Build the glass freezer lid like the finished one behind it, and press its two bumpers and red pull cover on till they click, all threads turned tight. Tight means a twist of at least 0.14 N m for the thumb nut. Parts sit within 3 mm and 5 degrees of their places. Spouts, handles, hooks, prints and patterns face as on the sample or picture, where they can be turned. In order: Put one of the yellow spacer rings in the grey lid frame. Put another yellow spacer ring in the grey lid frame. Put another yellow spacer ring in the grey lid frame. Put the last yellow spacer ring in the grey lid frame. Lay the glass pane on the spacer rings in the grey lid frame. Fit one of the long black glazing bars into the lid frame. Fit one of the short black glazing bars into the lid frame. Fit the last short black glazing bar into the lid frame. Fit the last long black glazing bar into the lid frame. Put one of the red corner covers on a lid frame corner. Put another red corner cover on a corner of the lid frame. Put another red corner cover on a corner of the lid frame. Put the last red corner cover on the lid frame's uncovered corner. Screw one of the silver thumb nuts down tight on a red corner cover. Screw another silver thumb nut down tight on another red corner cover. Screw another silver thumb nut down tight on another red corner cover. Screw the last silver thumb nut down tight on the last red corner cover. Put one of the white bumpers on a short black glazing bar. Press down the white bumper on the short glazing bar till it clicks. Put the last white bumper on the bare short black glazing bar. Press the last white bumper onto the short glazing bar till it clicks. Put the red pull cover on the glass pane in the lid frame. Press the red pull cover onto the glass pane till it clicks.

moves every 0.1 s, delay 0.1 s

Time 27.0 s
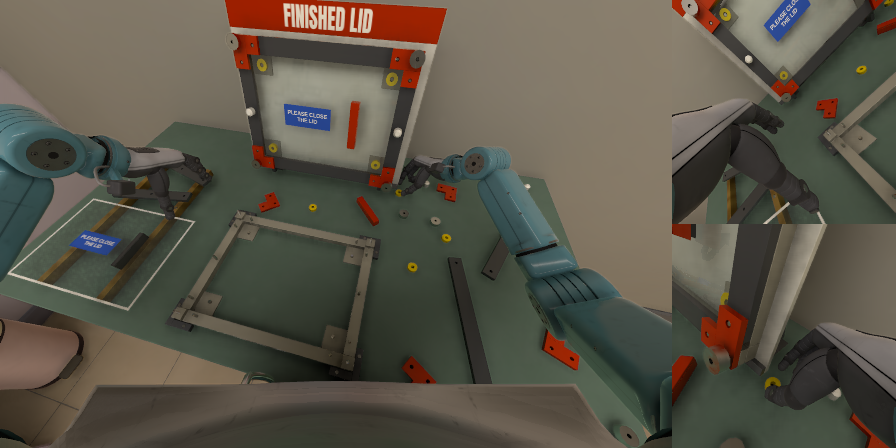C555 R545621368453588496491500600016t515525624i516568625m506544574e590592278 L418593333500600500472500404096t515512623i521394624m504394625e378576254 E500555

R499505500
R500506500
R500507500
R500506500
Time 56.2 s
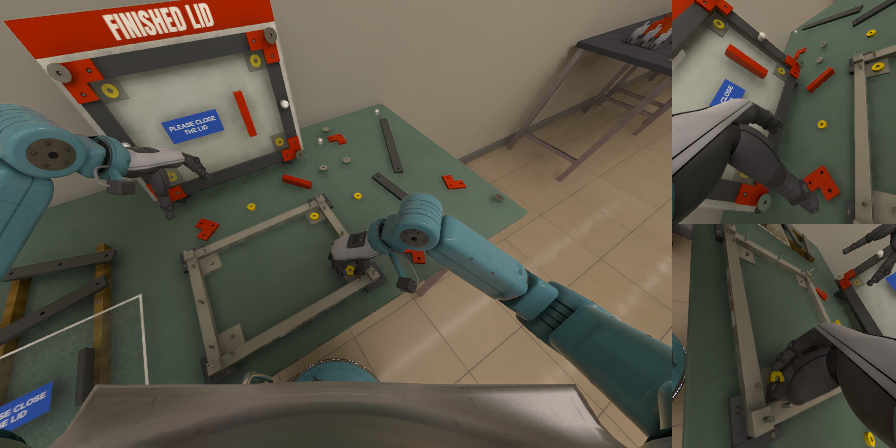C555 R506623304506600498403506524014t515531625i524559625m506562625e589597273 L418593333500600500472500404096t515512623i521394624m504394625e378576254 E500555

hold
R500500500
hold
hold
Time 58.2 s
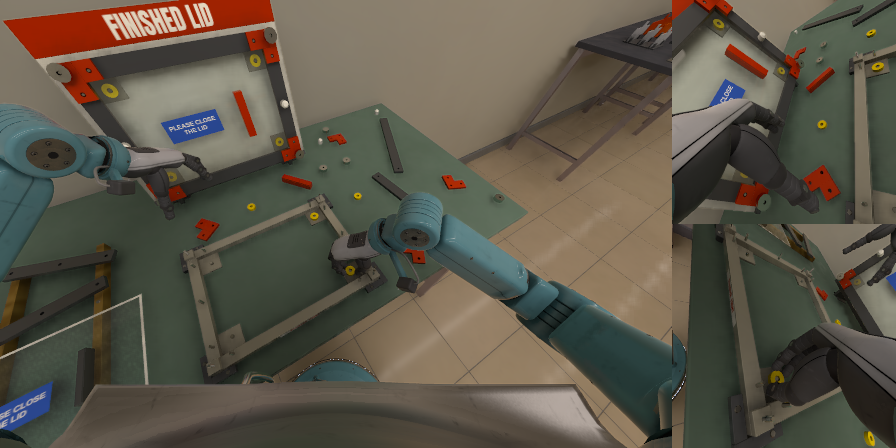C555 R507623304506600498403506524019t515529625i524562626m506564625e589597273 L418593333500600500472500404096t515512623i523394624m506394625e378576254 E500555

Rm500501500
Ri500503500m500499500
hold
R500497500 L503502502t500497501i500507501m500504500
R500486500 L510507510t500491501i500512501m500509500
R502473502500503500500t500501500i500501500 L519513518500499500500t500489501i501514500m500512500
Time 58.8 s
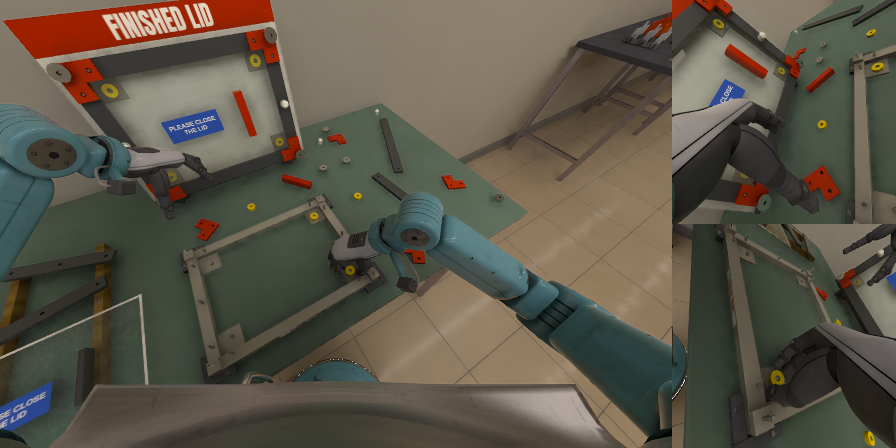C555 R507622304506600498403506524023t515527625i524565626m506564625e589596274 L419593333500600500472500404096t515510624i523399625m506396625e379577256 E500555

R509463505500509501500m500501500 L528518526t500488500i501511500m500512500
R519462509500515501500i500499500 L532523530500498500500t500489500i500512500m500512500
R531470513500518501500i500499500 L532528530t500488500i500513500m500512500
R540479517500518501500 L528532526501498500500t500487500i500512500m500512500
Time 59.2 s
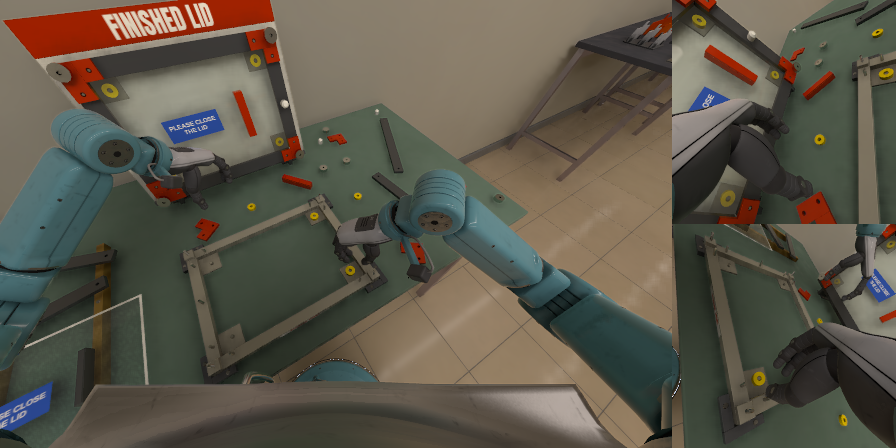C555 R512607307504600498408505539022t515528625i524565626m506565625e593592277 L430602345500600499474499404066t515495624i524416625m506412625e390583267 E500555

R545487519501518501500 L520535518t500489500i500512500m500512500
R546491520501518500500 L511535510501499500500t500490500i500505500m500512500
R546492521501518500500 L504529504t500490500i500505500m500507500
R546492521501518500500 L501521501t500492500i500503500m500505500
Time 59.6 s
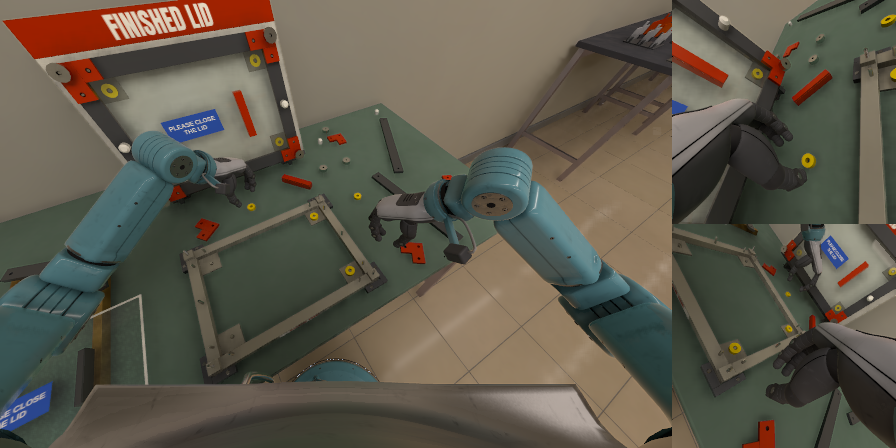C555 R531602315503600498421504562022t515528625i524565626m506565625e605587271 L438616352500600500475500403039t515481625i524428625m506427625e397589268 E500555

R546493520501518501500 L500511500t500497500i500503500m500503500
R547493520501519501500
R547492521501519500500 Lt500494498i500504499m500504499
R546492521501518500500e514490488 Lt500499500i500501500m501501500
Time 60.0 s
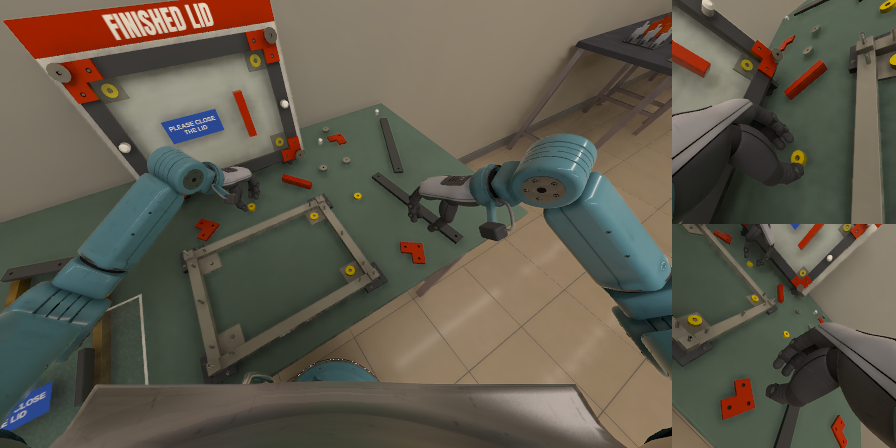C555 R550598324500600498441502581022t515528625i524565626m506565625e615581264 L438620352500600500475500403030t515476624i524431625m506431625e397590267 E500555

R545492520501518500500 Li500499500m501499500
R543493518501516500500 Lm500499501
R538494516501512500500 Li500499500
R532495514501508499500
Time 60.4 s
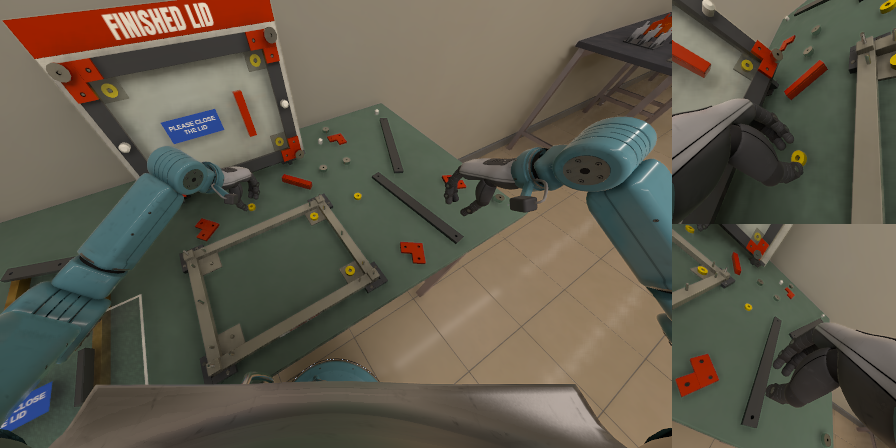C555 R569595333500600499462500593022t515528625i524565626m506565625e620577260 L438620352500600500475500403029t515475624i524431625m506431626e397590267 E500555

R525496511
R517496508 Lt500499500m500500499
R508498504500500500500
hold
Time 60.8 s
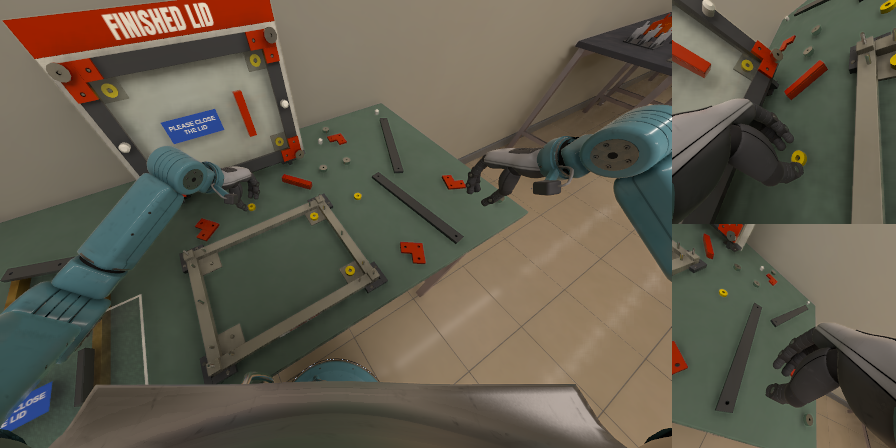C555 R578593337500600500467500594022t515528625i524565626m506565625e622575259 L438620352500600500475500403028t515475625i524431625m506432625e397590267 E500555

R500500500
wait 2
L500502500
L499505500
L499508500
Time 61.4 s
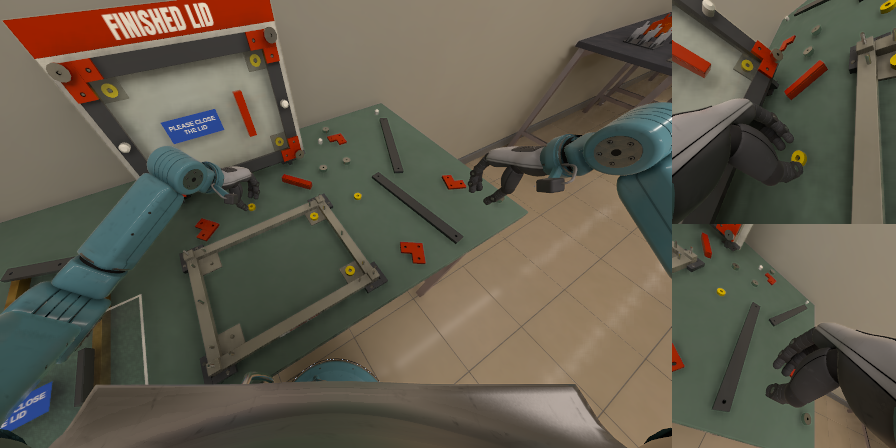C555 R578593337500600500467500594022t515528625i524565626m506565625e622575259 L438620352500600500475500403028t515475624i524431625m506432625e397590267 E500555

L500510500
L501509500
L500506500t500498500
L500504500t500495500i500504500m500504500
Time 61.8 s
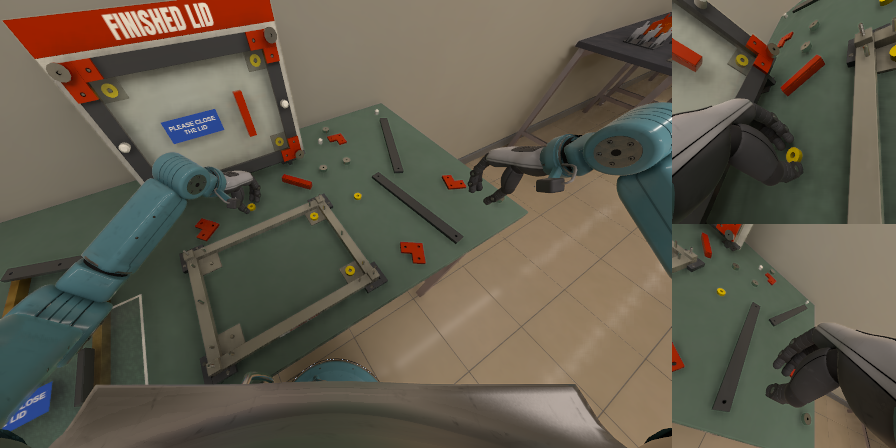C555 R578593337500600500467500594022t515528625i524565626m506565625e622575259 L438624352500600500475500403028t515475624i524431625m506432625e398591266 E500555

Lt500495500
L500503500t500494499i500504500m500504500
Lt500494499i500505500m500504500
Lm500504500
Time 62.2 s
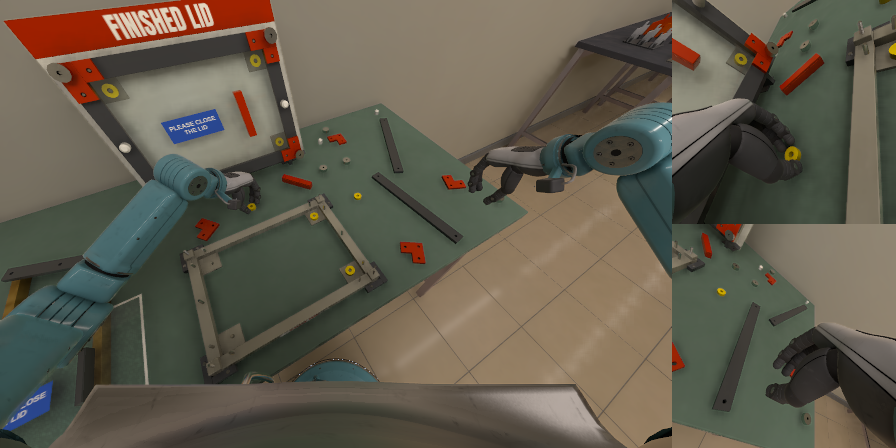C555 R578593338500600500467500594022t515528625i524565626m506565625e622575260 L438624352500600500475500403020t515471624i524436625m506436625e398591266 E500555

Lt500496500i500505500m500504500
Lt500501500i500503500m500499500
Lt500496499i499501499m500501499
Lt501493498i499502499m500502499
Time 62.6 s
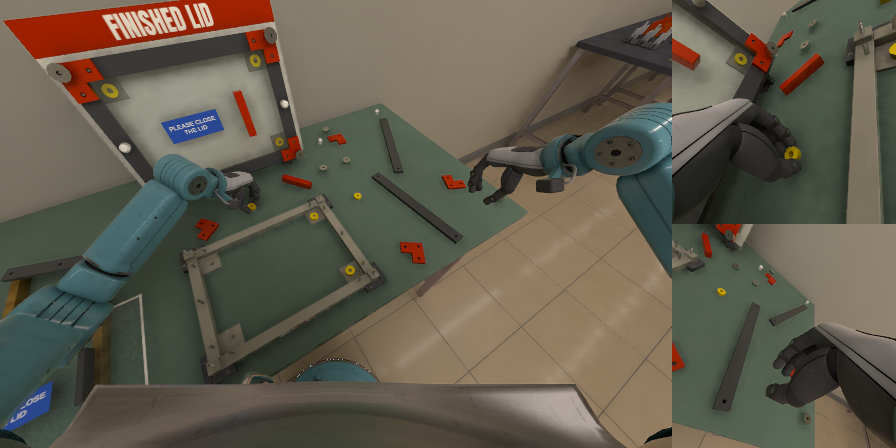C555 R578593338500600500467500594022t515528625i524565626m506565625e622575260 L438624352500600500475500403017t515470625i524439626m506438625e398591266 E500555

L500499500500501500500
L500489500500503500500
L500477500500506500500t500495499
L499471499500512500500t500497499
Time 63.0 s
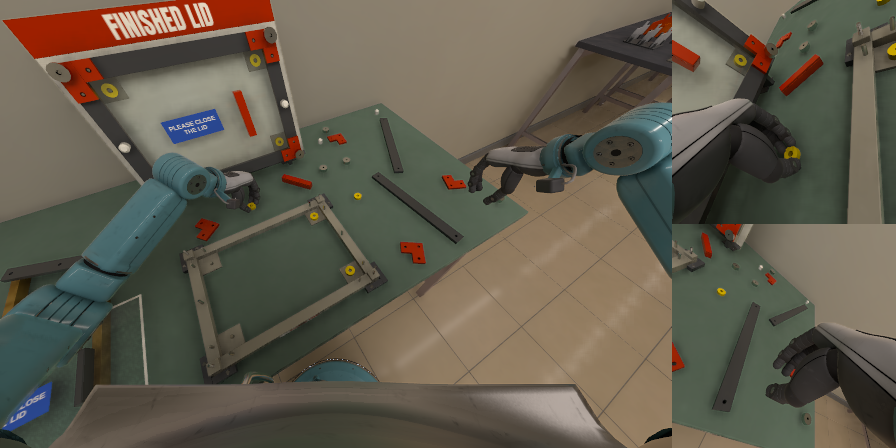C555 R578593337500600500467500594022t515528625i524565626m506565625e622575259 L438621352500600500472500404015t515469624i524439625m506438625e396589267 E500555

L498472496500517500500
L497475491500519500500
L495478485500519500500t500496499i500502499
L493483480500519500500
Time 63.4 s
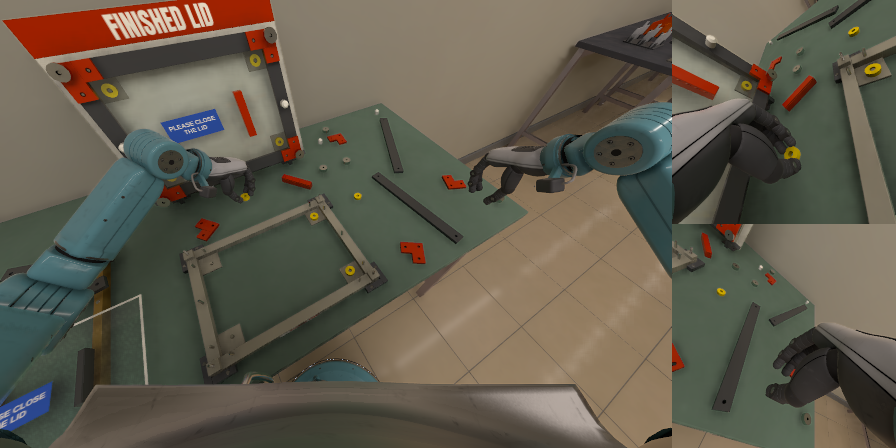C555 R578593337500600500467500594022t515528625i524565626m506565625e622575259 L437610349500600500450500413016t515470624i524439625m506438625e391583268 E500555

L492489477499520500500t500495499
L492495475499520500500t501494499m500503499
L492498474500519500500
L491500473500519500500
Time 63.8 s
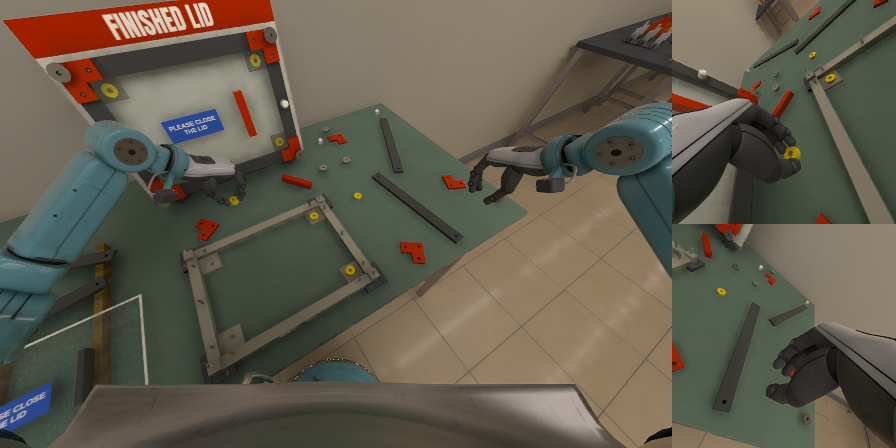C555 R578593337500600500467500594022t515528625i524565626m506565625e622575259 L434606339499600501427500431015t515469624i524439625m506438625e384579262 E500555

L491500473499519500500i499503500
L491500473499519500500
L491501473499519500500
L491501474499519500500
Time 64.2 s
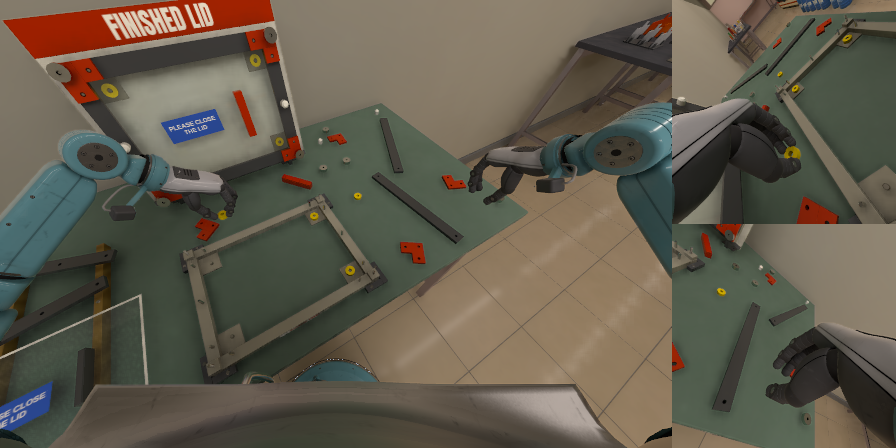C555 R578593337500600500467500594022t515528625i524565626m506565625e622575259 L430606327500600501411500454015t515469624i524439626m506438625e379576256 E500555

L492501474499519500500t500495499i500502499
L492502474500519500500t500496499m500502499
L491505474500520500500
L492510476499520500500
